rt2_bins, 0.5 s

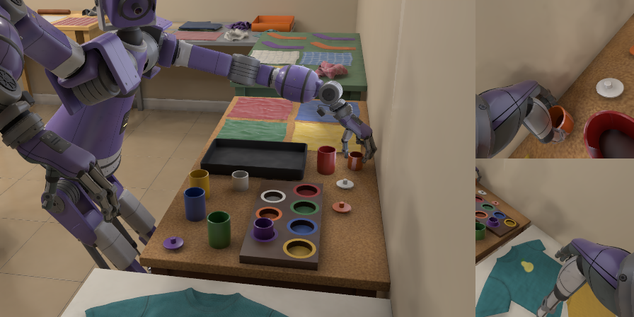R 228 -637 1119, 0 0 -100, 100 0 0, 96, tips 15 -12 123, 21 106 124, 4 106 125, -13 107 122. L 730 188 842, 0 0 -100, -94 35 0, 43, tips 15 -16 124, 24 -74 125, 7 -74 125, -10 -41 60. Base. Camera 613 -1281 1541, -16 88 -44, 99 17 -2

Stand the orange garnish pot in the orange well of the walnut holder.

0 128 128 128 128 128 128 0 128 128 128 128 128 128 128 128 128 128 128 128 126 128 162 128 128 128 179 128 128 128 128 128 128 128 128 128 128 127 126 128 128 128
